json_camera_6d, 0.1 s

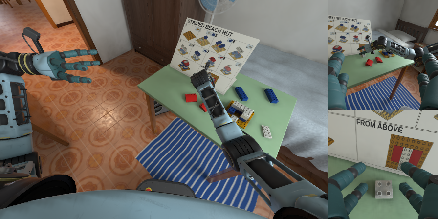R 225 -167 716, 33 -19 93, 90 35 -25, 52, tips 19 -34 131, 19 34 131, -19 34 131, -19 -34 131. L -233 -140 383, 98 -7 20, 20 66 -73, 112, tips 19 66 131, 19 -66 131, -19 -66 131, -19 66 131. Base. Camera 1260, 0 -58 -82
{"right": {"position": [0.225, -0.167, 0.716], "rotation": [0.276, -0.918, -0.285, 0.904, 0.349, -0.248], "gripper": 0.052, "thumb": [0.019, -0.034, 0.131], "index": [0.019, 0.034, 0.131], "middle": [-0.019, 0.034, 0.131], "ring": [-0.019, -0.034, 0.131]}, "left": {"position": [-0.233, -0.140, 0.383], "rotation": [0.088, -0.748, -0.657, 0.196, 0.660, -0.725], "gripper": 0.112, "thumb": [0.019, 0.066, 0.131], "index": [0.019, -0.066, 0.131], "middle": [-0.019, -0.066, 0.131], "ring": [-0.019, 0.066, 0.131]}, "base": [0.000, 0.000, 0.000]}

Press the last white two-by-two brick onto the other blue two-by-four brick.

{"right": {"position": [0.226, -0.158, 0.731], "rotation": [0.276, -0.918, -0.285, 0.904, 0.348, -0.247], "gripper": 0.052, "thumb": [0.019, -0.034, 0.131], "index": [0.019, 0.034, 0.131], "middle": [-0.019, 0.034, 0.132], "ring": [-0.019, -0.034, 0.131]}, "left": {"position": [-0.233, -0.140, 0.383], "rotation": [0.089, -0.749, -0.657, 0.196, 0.660, -0.725], "gripper": 0.112, "thumb": [0.019, 0.066, 0.131], "index": [0.019, -0.066, 0.131], "middle": [-0.019, -0.066, 0.131], "ring": [-0.019, 0.066, 0.131]}, "base": [0.000, 0.000, 0.000]}
